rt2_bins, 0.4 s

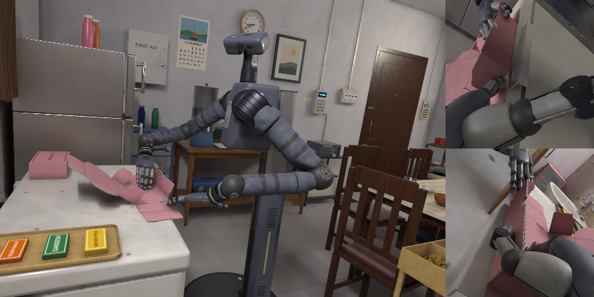R 442 -8 853, 3 21 -98, -22 95 20, 15, tips 74 75 74, 21 103 125, 0 108 125, -13 106 122, -32 102 104. L 258 280 830, 34 3 -94, -64 74 -21, 96, tips 122 -1 32, 27 -143 97, 4 -150 106, -17 -144 97, -39 -120 89. Base. Camera 313 1218 1281, -15 -97 -19, -99 13 10

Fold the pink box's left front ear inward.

0 128 128 128 128 128 128 255 128 128 128 128 128 128 128 128 128 128 128 128 128 128 128 162 138 131 142 117 112 0 128 128 128 128 128 128 128 128 128 128 128 128 128 128 128 128 128 128
